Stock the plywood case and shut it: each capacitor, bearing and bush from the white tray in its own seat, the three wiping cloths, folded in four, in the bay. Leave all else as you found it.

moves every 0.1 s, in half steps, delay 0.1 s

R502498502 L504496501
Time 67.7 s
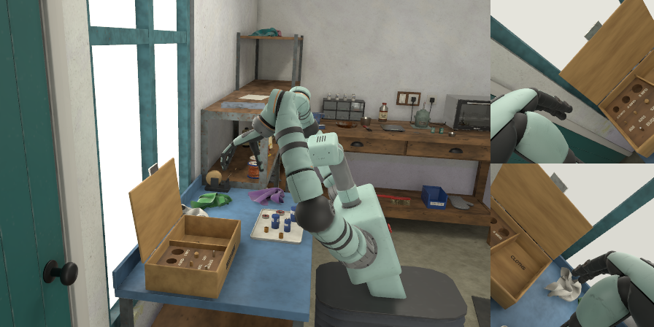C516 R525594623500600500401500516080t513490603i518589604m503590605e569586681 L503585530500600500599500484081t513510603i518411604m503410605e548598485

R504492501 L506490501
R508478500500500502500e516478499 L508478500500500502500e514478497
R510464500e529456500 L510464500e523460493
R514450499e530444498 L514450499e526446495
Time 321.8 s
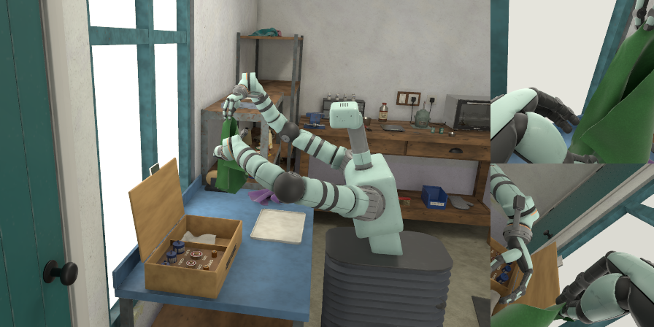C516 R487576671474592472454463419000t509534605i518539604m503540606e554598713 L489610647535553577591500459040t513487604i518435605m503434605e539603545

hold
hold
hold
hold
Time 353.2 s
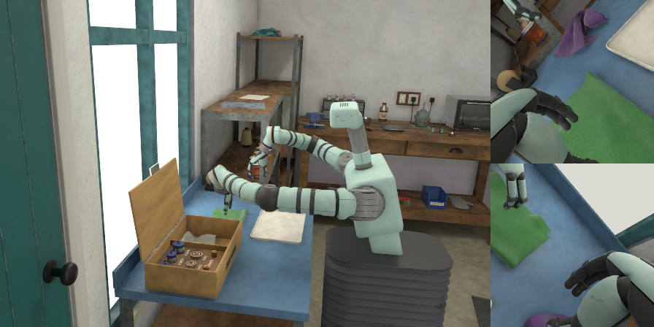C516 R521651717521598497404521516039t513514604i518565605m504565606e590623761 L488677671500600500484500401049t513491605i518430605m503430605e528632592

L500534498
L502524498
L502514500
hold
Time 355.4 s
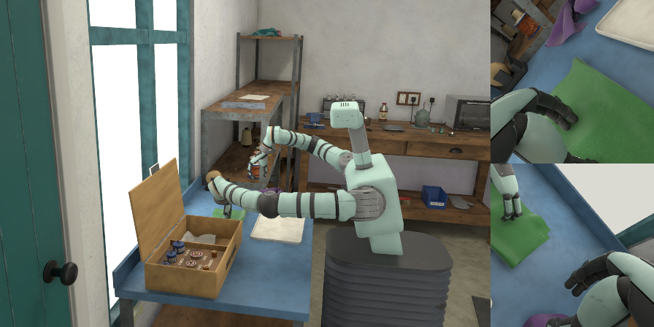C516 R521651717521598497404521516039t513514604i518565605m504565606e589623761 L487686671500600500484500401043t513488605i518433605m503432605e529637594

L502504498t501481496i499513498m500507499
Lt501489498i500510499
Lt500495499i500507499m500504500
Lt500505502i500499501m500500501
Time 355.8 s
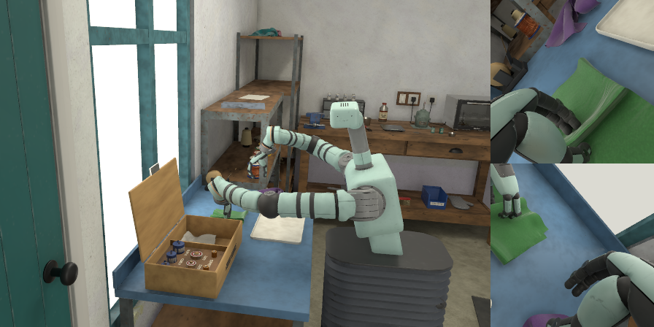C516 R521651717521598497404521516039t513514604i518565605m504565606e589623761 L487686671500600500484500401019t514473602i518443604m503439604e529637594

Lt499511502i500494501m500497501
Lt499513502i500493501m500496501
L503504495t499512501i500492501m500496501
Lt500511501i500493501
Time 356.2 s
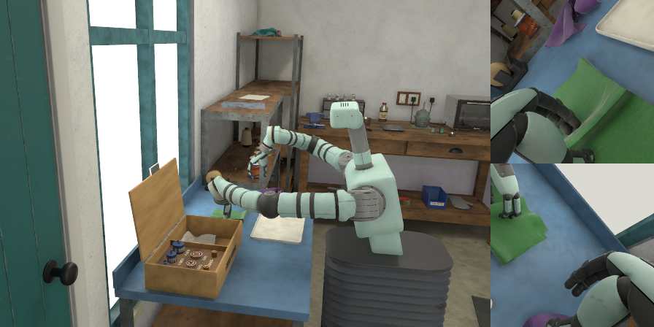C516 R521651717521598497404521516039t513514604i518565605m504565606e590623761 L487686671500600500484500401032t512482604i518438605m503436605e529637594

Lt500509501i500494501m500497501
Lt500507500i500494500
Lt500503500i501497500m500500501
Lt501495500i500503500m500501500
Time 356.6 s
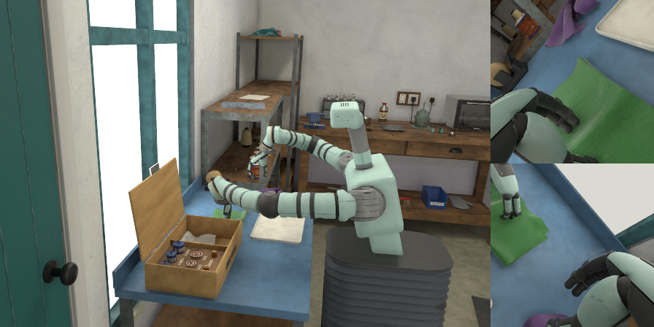C516 R521651717521598497404521516039t513514604i518565605m504565606e590623761 L487686671500600500484500401042t512489604i518435605m503435605e529637594

Lt501485498i500509499m500504499
Lt502477496i500514498m500506499
Lt502475493i500515496m500507498
Lt501486497i500510498m500505499
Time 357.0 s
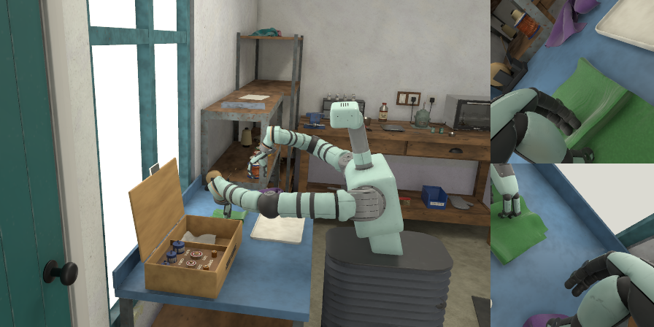C516 R521651717521598497404521516039t513514604i518565605m504565606e590623761 L487686671500600500484500401014t514470602i518446604m503441604e529637594

L503504495t500498500i500504500m500503500
Lt499505502i500500501m500501501
L503504495t499506502i500499501
L501506496t499505502i500498501m500500501
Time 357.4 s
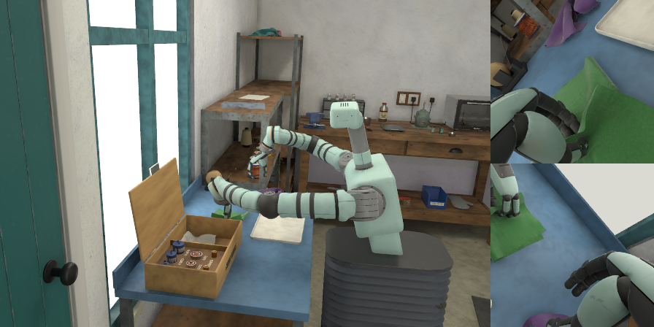C516 R521651717521598497404521516039t513514604i518565605m504565606e590623761 L487686671500600500484500401010t513469602i518449603m503444604e529637594

Lt499505502
Li500497502
Lt500505501m500499501
Lt500506501i500495501m500498501
L501506496t500508502i500493501m500497501
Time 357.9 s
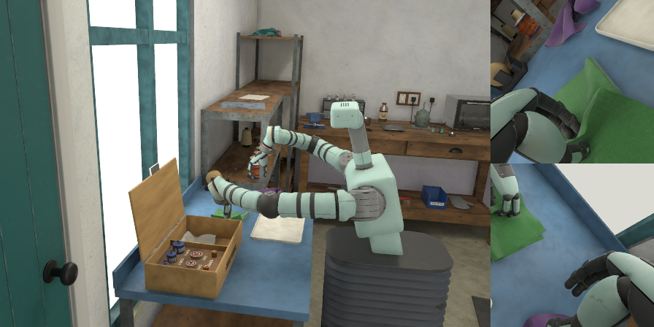C516 R522651717521598497404521516039t513514604i518565605m504565606e589623761 L487686671500600500484500401013t513472603i518449604m503444604e529637594

Lt500507501i500492501
Lt500508501i500492501m500497501
L503506495t499509501i500493501m500497501
L503504495t499506502i500495502m500499502
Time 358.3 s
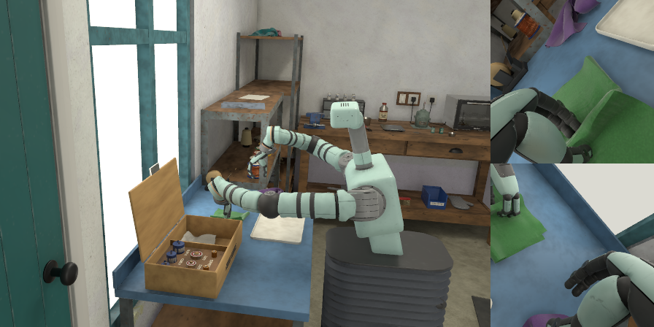C516 R521651717521598497404521516039t513514604i518565605m504565606e589623761 L487686671500600500484500401021t513477603i517444604m504442604e529637594

Lt500499501i500499501m500500501
Lt501490498i500505499m500502499
Lt502482495i500510497m500505498
Lt502480494i500512497m500506498
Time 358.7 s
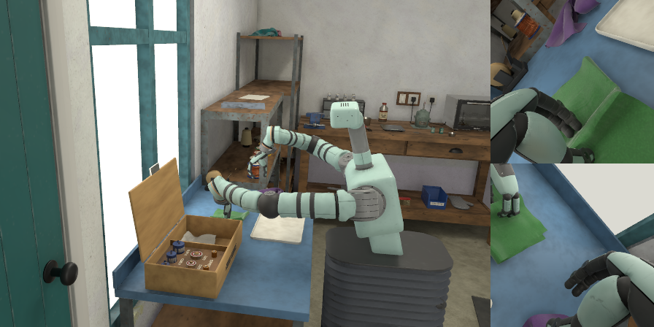C516 R521651717521598497404521516039t513514604i518565605m504565606e590623761 L487686671500600500484500401019t513475604i517445605m503443605e529637594

Lt501485495i500509497m500505499
Lt501488495i500508497m500505499
L503504495i500508497m500504499
Lt501491497i500507498m500503500
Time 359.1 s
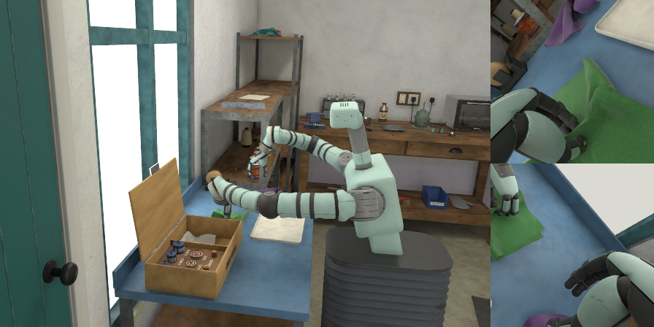C516 R521651717521598497404521516039t513514604i518565605m504565606e590623761 L487686671500600500484500401002t514464601i518451603m503449603e529637593

L504504497t500493498i499506499
Lt500496499i499505499
L504506497t499499500i500503500m500500501
Lt500497499m500501500
hold
Lt500491497i500507498m500503500
Lt501485493i499510496m500505498
Lt501484493i499511496
L503506495
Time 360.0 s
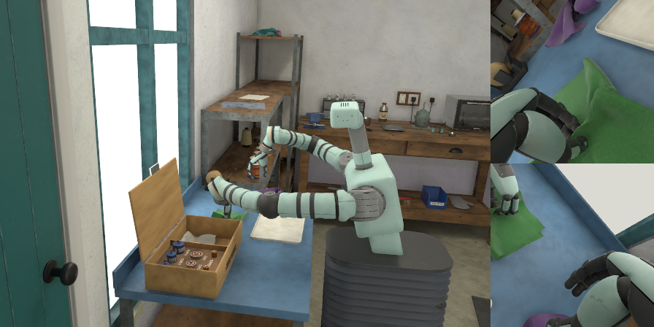C516 R522651717521598497404521516039t513514604i518565605m504565606e590623761 L487686671500600500484500401000t514465602i517452604m503451604e529637594

hold
Lt502484492i500512495m501505498
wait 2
Lt501483493
L504504497
L504494497
L504480497m500506498
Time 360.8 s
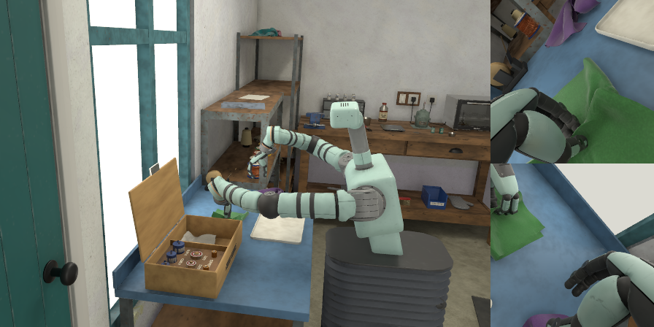C516 R521651717521598497404521516039t513514604i518565605m504565606e590623761 L487686671500600500484500401000t514464602i518452604m504451604e529637594

L502462498t501483492i499513495
L504450497i499514495
L505446497
L504446497m500506497
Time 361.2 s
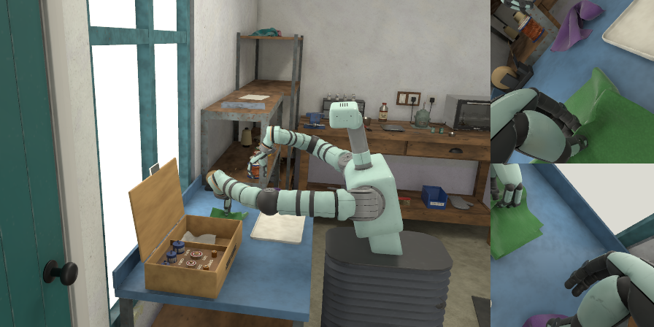C516 R521651717521598497404521516039t513514604i518565605m504565606e590623761 L487677671500600500484500401000t514464603i518452605m504452604e528632593

L503448495t501482491i498514494
L503448495m500507497
L502448498
L502448500
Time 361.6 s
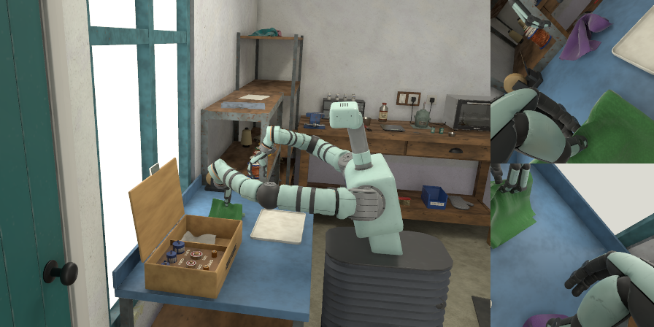C516 R521651717521598497404521516039t513514604i518565605m504565606e590623761 L487666671500600500484500401000t513464603i516452605m504453604e528626593

L505448497
L505448495
L505450495500498500500e503470505
L507450493500496500500
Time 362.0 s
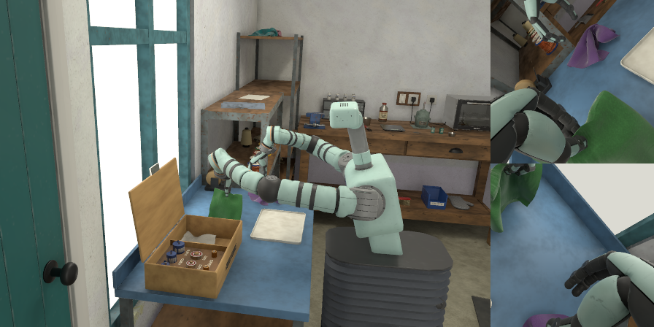C516 R521651717521598497404521516039t513514604i518565605m504565606e590623761 L487655671500600500484500401000t513464603i516452605m504453604e528620593

L508454490500494500500
L508462490500492500500
L509470492500494500500
L507480495500496500500
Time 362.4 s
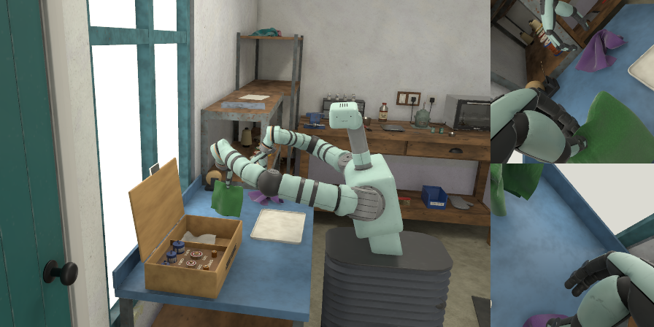C516 R521651717521598497404521516039t513514604i518565605m504565606e590623761 L489647669500600500489500401000t513464603i516452605m504453604e528615590

L505488495
hold
hold
hold
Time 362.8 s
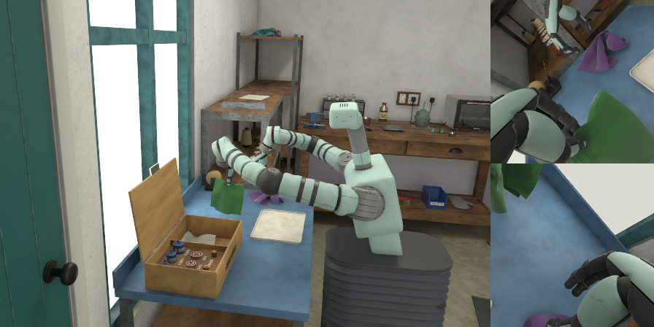C516 R521651717521598497404521516039t513514604i518565605m504565606e590623761 L489646669500600499490499400000t513464603i516452605m504453604e528614590

hold
hold
hold
hold
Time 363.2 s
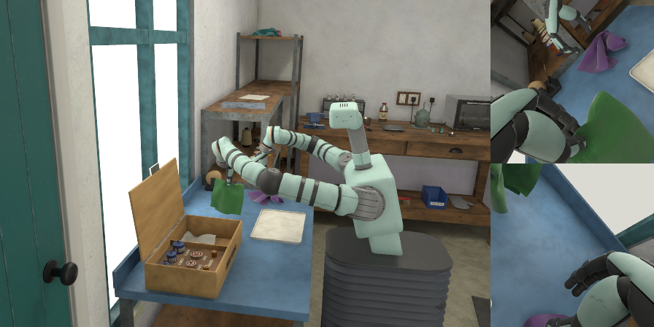C516 R521651717521598497404521516039t513514604i518565605m504565606e590623761 L489646669500600499490499400000t513464603i516452605m504453604e528614590

hold
hold
hold
hold
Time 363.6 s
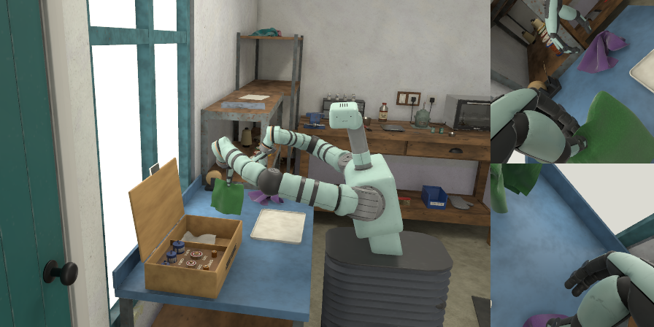C516 R521651717521598497404521516039t513514604i518565605m504565606e590623761 L489646669500600499490499400000t513464603i516452605m504453604e528615590

hold
hold
hold
hold
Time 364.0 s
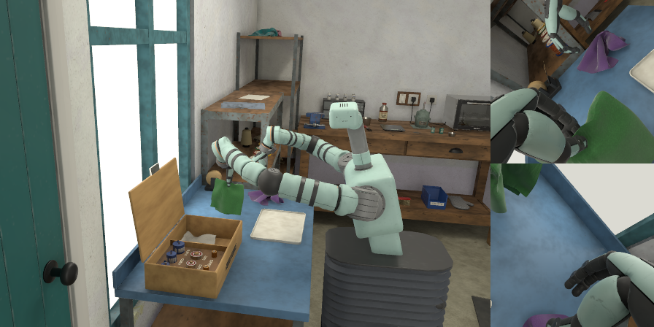C516 R521651717521598497404521516039t513514604i518565605m504565606e590623761 L489646669500600499490499400000t513464603i516452605m504453604e528615590

hold
L510488488502494500500
L518476476502486500500
L526466464500482500500
L533460459500478500500
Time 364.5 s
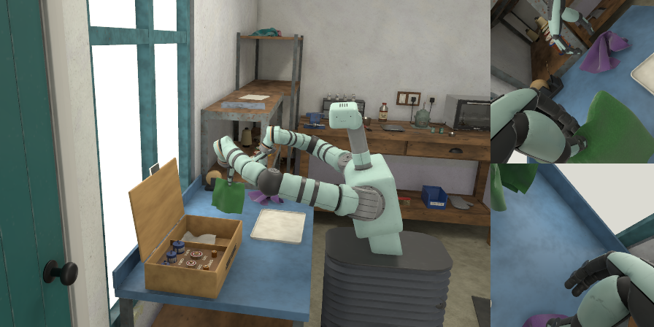C516 R521651717521598497404521516039t513514604i518565605m504565606e590623761 L491643666500600500497500400000t513464603i516452605m504453604e528611581

L534458457500476498500
L534460457500476498500
L532464455502476500500
L531470451502474500500e519464443
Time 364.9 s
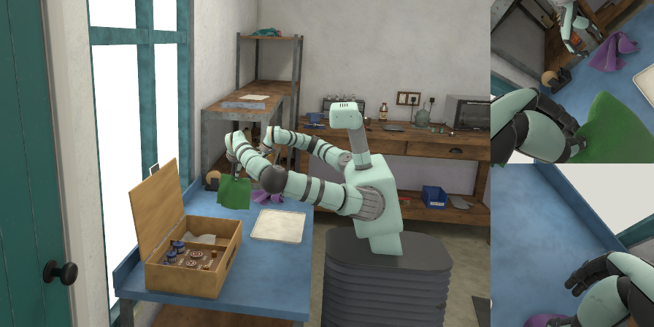C516 R521651717521598497404521516039t513514604i518565605m504565606e590623761 L498635657500600500515500401000t513464603i516452605m504453604e531604567

L528476447500474498500
L528484444500474498500
L527492440500474498500
L524494438500472500500
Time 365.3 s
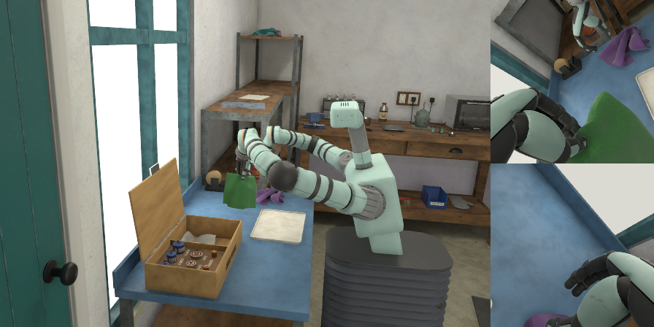C516 R521651717521598497404521516039t513514604i518565605m504565606e590623761 L504631646500600501535501406000t513464603i516452605m504453604e537598553

L525494440498472500500
L527494440498472498500
L527494440500472498500
L527496440500472500500
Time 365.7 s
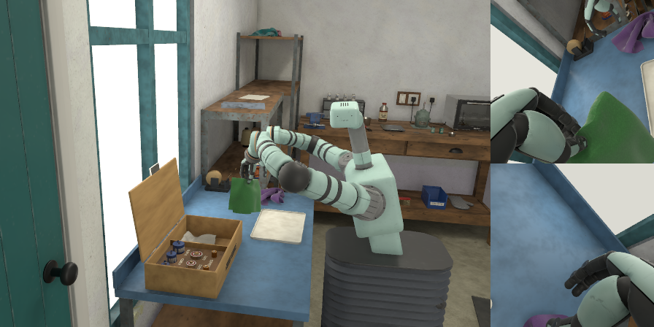C516 R521651717521598497404521516039t513514604i518565605m504565606e590623761 L510630633500600501554501416000t513464603i516452605m504453604e545594541

L522498438498472500500
L521500439500474498500
L517506442500474498500
L513514442498472500500
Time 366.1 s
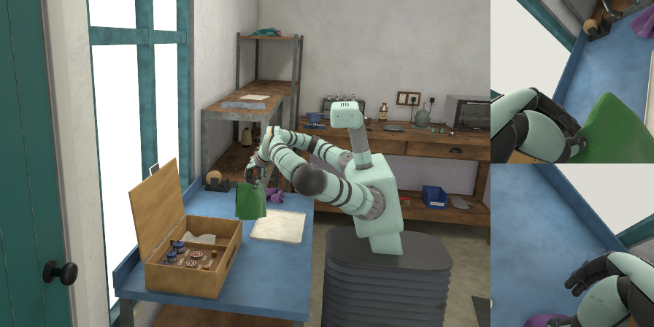C516 R521651717521598497404521516039t513514604i518565605m504565606e590623761 L514631619500600501571501429000t513464603i516452605m504453604e554594530

L507520444498472500500
L503524444500472500500
L504524448500474498500
L504522456500478498500
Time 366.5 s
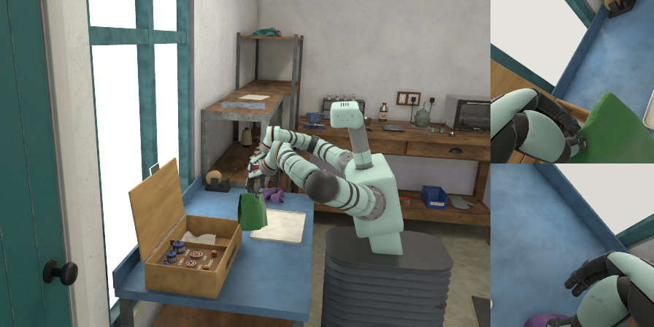C516 R521651717521598497404521516039t513514604i518565605m504565606e590623761 L516636607499600501584501446000t513464603i516452605m504453604e561596523

L502516467498484500500
L502510477498488500500
hold
L502498498
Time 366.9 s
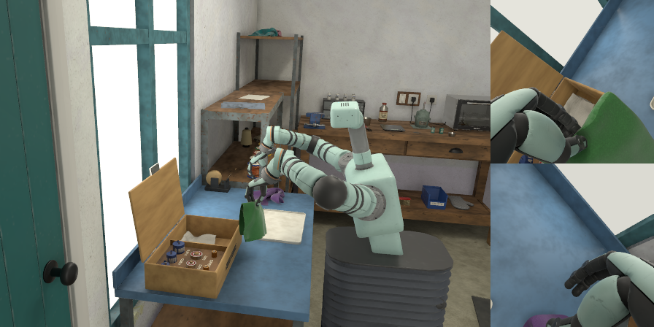C516 R521651716521598497404521516039t513514604i518565605m504565606e590623761 L516640601500600501590500456000t513464603i516452605m504453604e563597520

hold
hold
hold
hold
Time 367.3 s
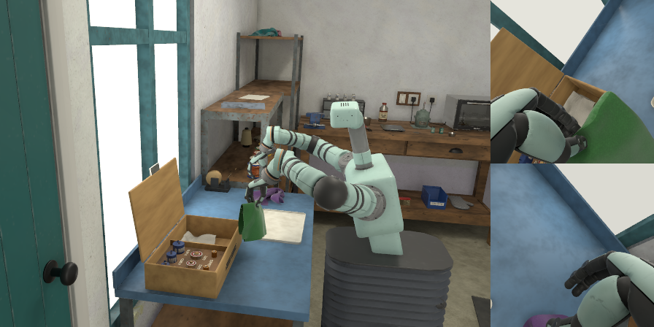C516 R521651716521598497404521516039t513514604i518565605m504565606e590623761 L516640601500600500590500456000t513464603i516452605m504453604e563597520

hold
L502498502
hold
hold
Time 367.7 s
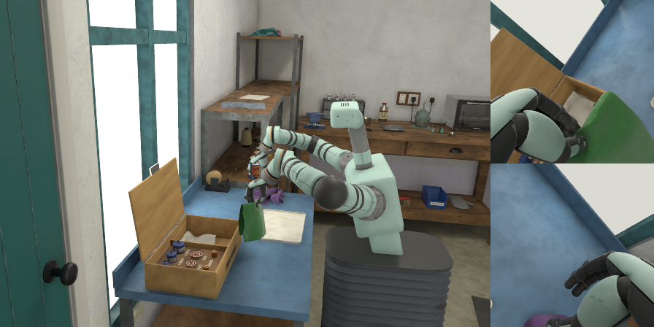C516 R521651716521598497404521516039t513514604i518565605m504565606e590623761 L516640601500600500590500456000t513464603i516452605m504453604e563597520

hold
hold
hold
hold
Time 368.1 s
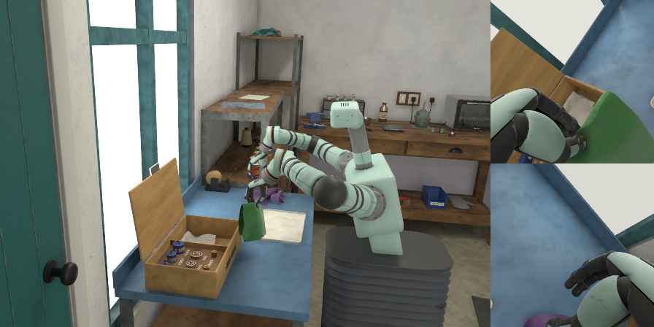C516 R521651716521598497404521516039t513514604i518565605m504565606e590623761 L516640601500600500590500456000t513464603i516452605m504453604e563597520

hold
L492500502500494500500
L480502502500488500500
L470504504500482500500
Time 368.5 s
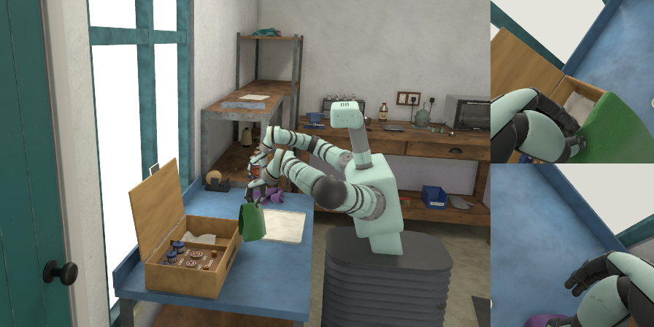C516 R521651716521598497404521516039t513514604i518565605m504565606e590623761 L514640601500600500591500459000t513464603i516452605m504453604e562597521

L464506505500480502500
L460508506498480502500
L460508506500482500500e473494528
L460508506500486500500
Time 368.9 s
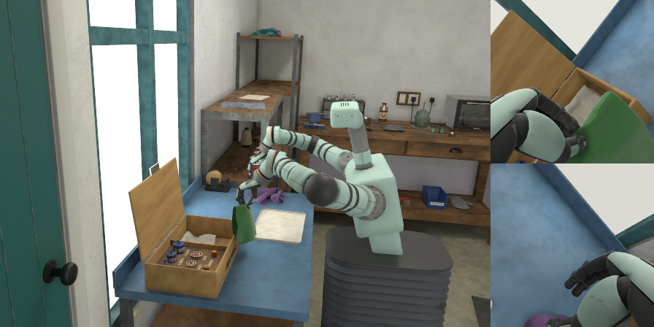C516 R521651716521598497404521516039t513514604i518565605m504565606e590623761 L506643602500600500596500472000t513464603i516452605m504453604e556596527

L460506504500488502500
L460508506500490502500
L460510506500492502500
L462512505500494502500
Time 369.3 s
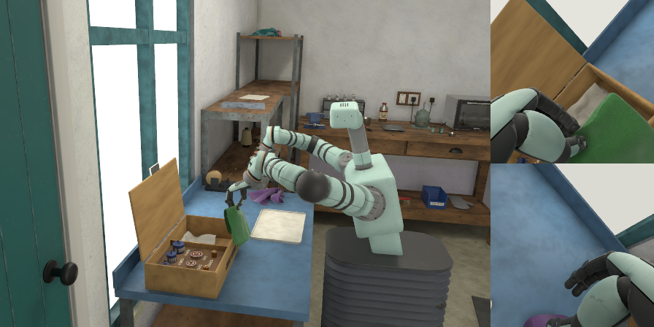C516 R521651717521598497404521516039t513514604i518565605m504565606e590623761 L496645604500600500598500480000t513464603i516452605m504453604e551597531

L464514505500496500500
L464516505500496500500
L466518505
L467522507
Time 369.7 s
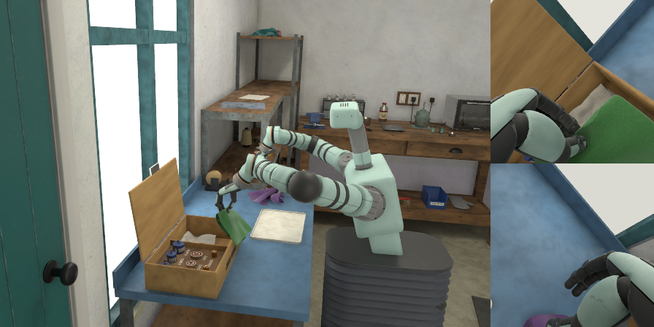C516 R521651717521598497404521516039t513514604i518565605m504565606e590623761 L488649605500600500599500484000t513464603i516452605m504453604e546599535

L466522505
L472520503
L476516503
L482512503
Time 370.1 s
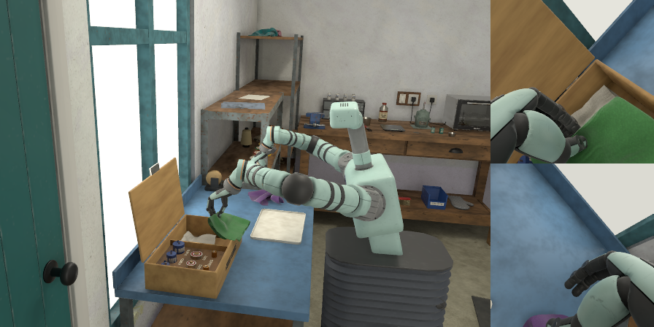C516 R521651717521598497404521516039t513514604i518565605m504565606e590623761 L480654606500600500599500484000t513464603i516452605m504453604e543602538

L488506502
L496502501
hold
hold
